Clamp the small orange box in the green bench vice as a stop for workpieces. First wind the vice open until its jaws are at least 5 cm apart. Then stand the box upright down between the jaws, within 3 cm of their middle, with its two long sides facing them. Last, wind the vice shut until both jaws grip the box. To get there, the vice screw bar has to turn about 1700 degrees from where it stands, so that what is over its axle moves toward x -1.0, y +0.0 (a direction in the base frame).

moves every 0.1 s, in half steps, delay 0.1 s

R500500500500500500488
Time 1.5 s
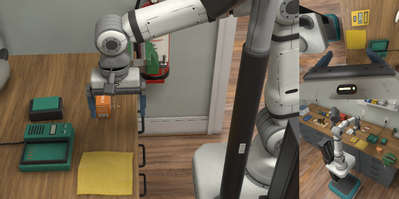C541 R475681445500600500400500497110e567604452

R504502512497504502500
R511504529493508507464
R521508554488516511500
R529512575484522516460
R531516589481526518460
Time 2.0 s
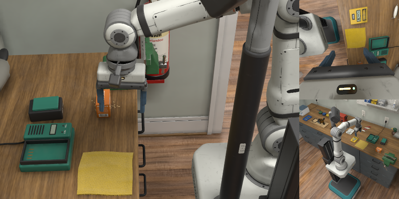C541 R478682453494600494400495505087e571604453

R534518593478526521460
R535520595478528521460
R535520595479528519460
R535522595479528519460
R535522595479528519460
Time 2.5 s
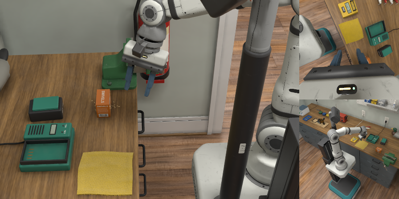C541 R486687476474594479407481530042e582603453

R534524596479528519463
R534526596479528519500
R532528595479528519500
R534528593479528519500
R534528593479528519500
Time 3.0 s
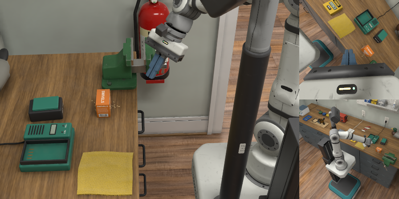C541 R495693501452582471421474556000e580603455

R535530595479528519500
R534530596479528519500
R534530596478528521500
R534532596478528521500
R534534596479528519500
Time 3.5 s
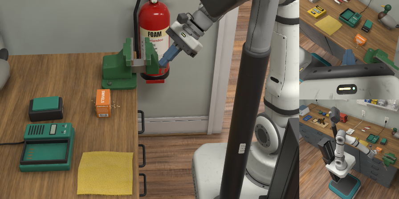C541 R504701525431566471443474578000e574605471

R534534596479528519500
R531534596478528521500
R532536597478530521500
R532538597479530519500
R534540596479528519500
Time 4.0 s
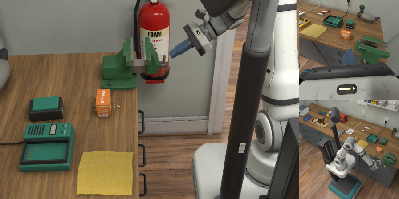C541 R513710550414547479468483593000e574613496

R532542595478528521500
R529546597478528521500
R527548594479528519500
R522552587484522516500
R517556576491514509500
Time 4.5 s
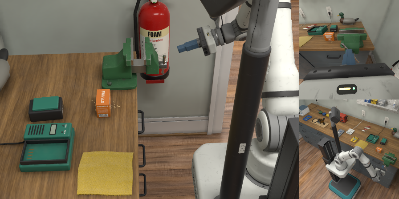C541 R520721574404529494493498600000e579628520

R506550554497506502500
R496538530
R494522512
hold
hold
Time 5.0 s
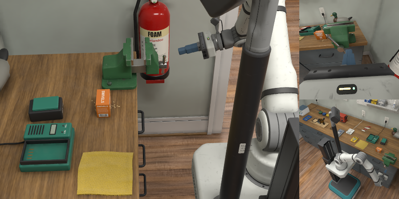C541 R521731584404526497496500600000e580640531

hold
R499500498
hold
R499500498
hold
R499500498
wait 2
R499496498
R493484493
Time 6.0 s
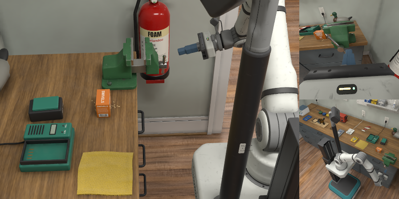C541 R521731584404526497497500600000e580640531

R478472486
R447470476
R421476468
R421482453
R445488443
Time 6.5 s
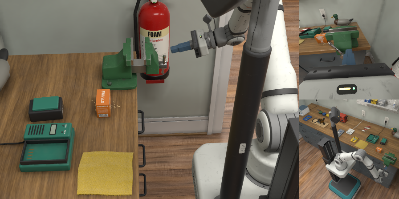C541 R511726580404526497497500600000e574635526

R476498438
R493512439
R502538440
R503562432
R503590452
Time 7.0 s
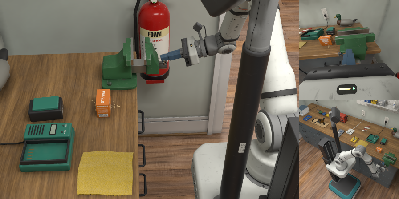C541 R504728566404526498498499600000e570631522

R504604488
R503604535
R501588570
R500546598
R500502610
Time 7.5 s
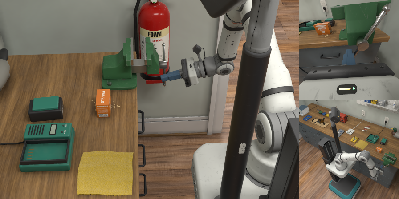C541 R504750567403525497497500600000e567648535

R499454603
R501420585
R500396542
R501388492
R502400447
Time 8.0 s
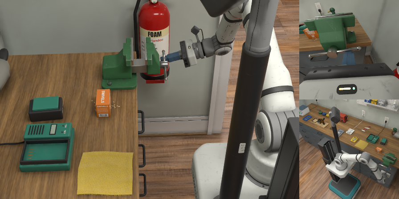C541 R505740585404527496496501600000e570647535

R504428412
R506478393
R507522392
R505566411
R504594443
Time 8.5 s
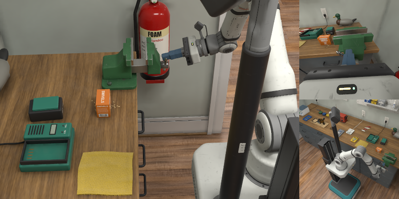C541 R506728567404526498498499600000e570631522

R503610493
R503606535
R501582575
R501546602
R500496610
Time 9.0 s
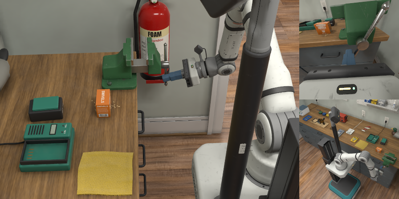C541 R506750567403525497496500600000e568648535

R499456603
R501418578
R501394536
R503390483
R504400446
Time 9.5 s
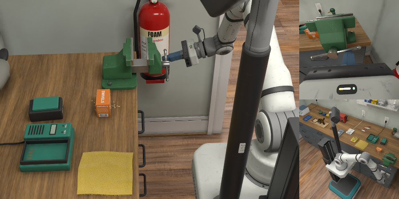C541 R506739585404527496496501600000e570646534

R506442408
R506484391
R505534396
R505568411
R504600453
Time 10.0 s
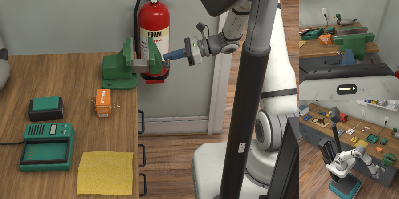C541 R507728566403526498498499600000e571631522

R503610498
R502602545
R502582579
R501538605
R500494610
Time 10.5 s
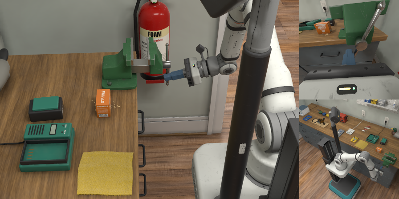C541 R507750568403525497497500600000e570648536

R500446598
R500416576
R500396527
R500390483
R501406443
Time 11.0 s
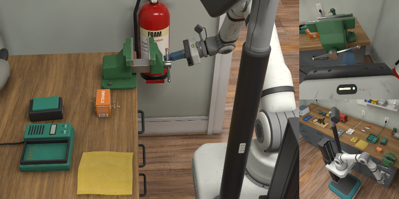C541 R508738585404527496496501600000e572646534

R504440416
R504474419
R504494436
R503502466
R501504487
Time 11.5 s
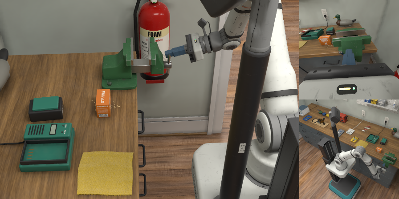C541 R508725570404526497497500600000e572631522

hold
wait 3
R501500502
hold
hold
hold
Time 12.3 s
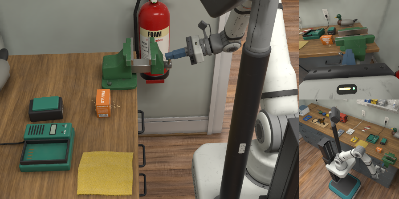C541 R509725568404526497497500600000e572630521

R509478499
R515458497501500494500
R507440485502500482500
R489440474503500469537
R468446461502500462500
R456456455500500458540
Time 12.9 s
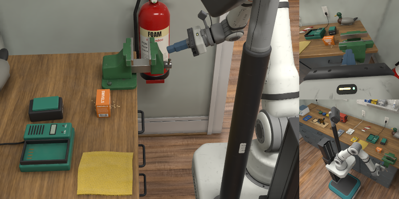C541 R509715566407537497497500600000e573621510

R448468451500500458540
R443474450502500457540
R441482451502498457540
R441486451503498459540
R438492451503500459540
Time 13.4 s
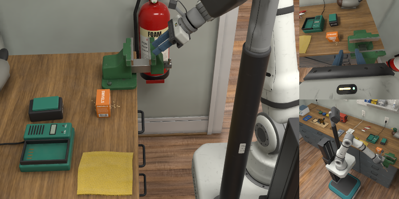C541 R496707554427568497496500600042e568610487

R437494449503500459540
R435498450501500460540
R436502455500500458540
R436508455500500458532
R436514455502500457500
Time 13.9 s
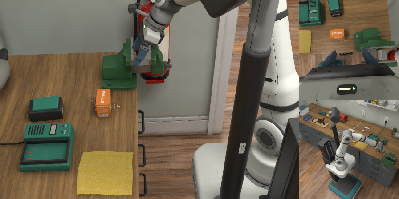C541 R480706541455589498496500600087e560609480

R439520455503502459500
R440526457503502459500
R440536459502500462500
R441548461500500466500
R444560469499500478500
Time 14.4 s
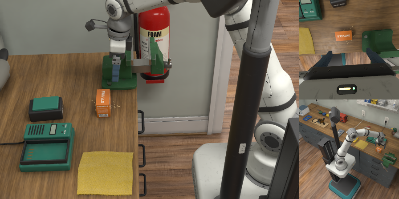C541 R464712530490600500496500600110e541616481

R450568474
R467558484
R483540493
R494520499
R500508500500500500500
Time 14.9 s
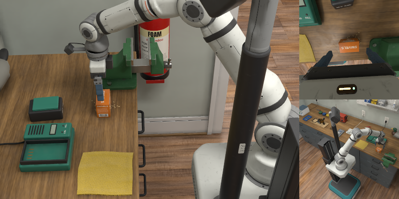C541 R454726524500600500496500600110e527625484

R500500500
hold
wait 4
R500498497
hold
R500498500
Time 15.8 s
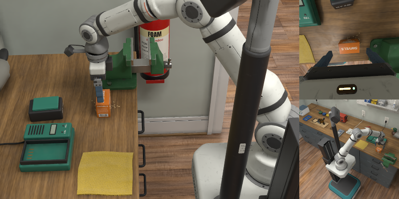C541 R453727524500600500496500600110e526626484

hold
hold
R504520499
R507544500500502500496
R506570501
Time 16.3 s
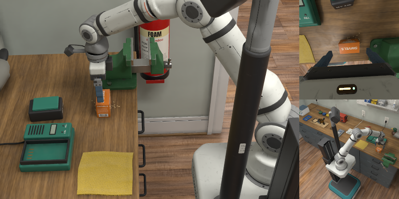C541 R454728524500600500496500600110e526626484

R503580500500502500492
R503572500
R502552499
R502526499
hold
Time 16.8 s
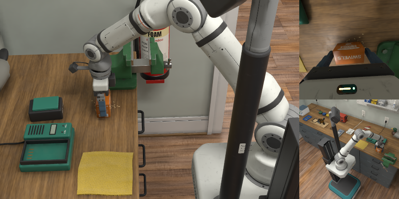C541 R455745524500600500497500600102e521632487

R500500500
R500500500500500500472
hold
hold
R500498500
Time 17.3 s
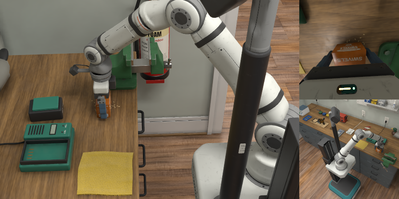C541 R455746524500600500497500600099e520632487

hold
hold
hold
hold
R501478502
R502456503
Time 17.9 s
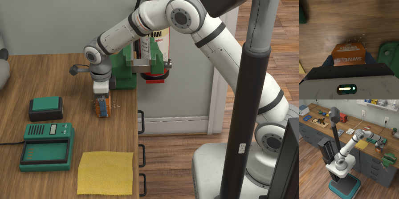C541 R455746524500600500497500600079e520632487

R509426509
R516410516
R527400528
R537402538
R545412549
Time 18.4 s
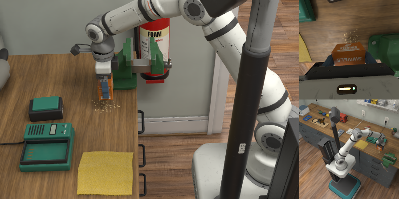C541 R459726528500600500497500600079e528625485

R550422557
R557436567
R562446574
R562458581
R562470584500498500500
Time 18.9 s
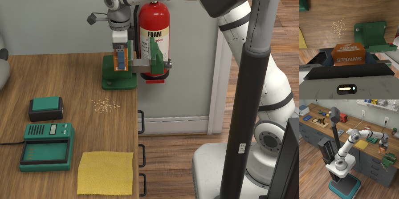C541 R473709544500600500497500600079e539619487

R558484589
R553496592
R541508586
R526516575
R512520552
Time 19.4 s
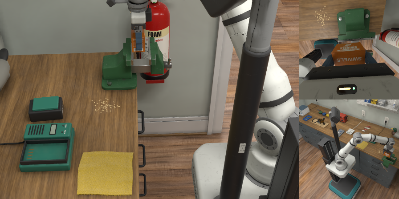C541 R485708566500600499496501600079e544622497

R506516533
R503506515
hold
hold
R499498498
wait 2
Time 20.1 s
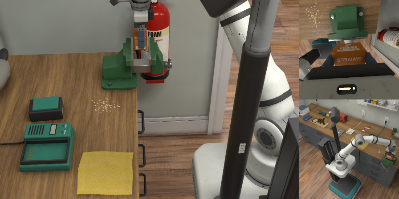C541 R487711573500600500496500600079e543625503

R500514497500502500500
R499530496
R498550494
R499560496
R500564497
R502560499
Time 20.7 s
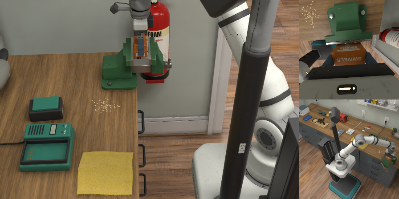C541 R486720572500600500497500600079e541627504

R500546500
R502536499500500500519
R500518500
hold
hold
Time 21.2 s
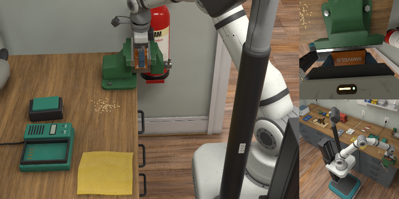C541 R486731572500600500497500600084e539630507

hold
hold
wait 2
R500478500
R503454500
R506426501502500503500
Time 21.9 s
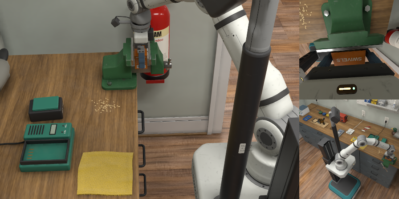C541 R486730572500600499497501600098e539630507

R512418504500500507469
R520432508499500520500
R531456513497500531460
R539476517498500538460
R542484517499500540460
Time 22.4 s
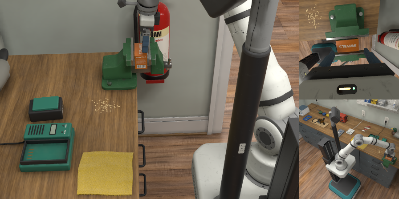C541 R490714573488599500497500600089e548623502

R543492519499500540460
R544496518499500540460
R544502518499500540460
R544504518499500540460
R542508517498500538460
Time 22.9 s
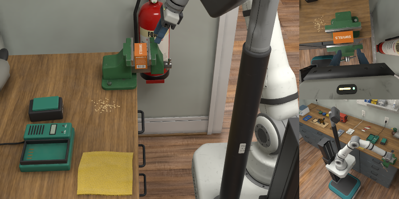C541 R501712578454589499497500600044e561618502

R540512518498500538465
R540516518499500540500
R539520517499500540500
R534524517499500540500
R530528518499500540500
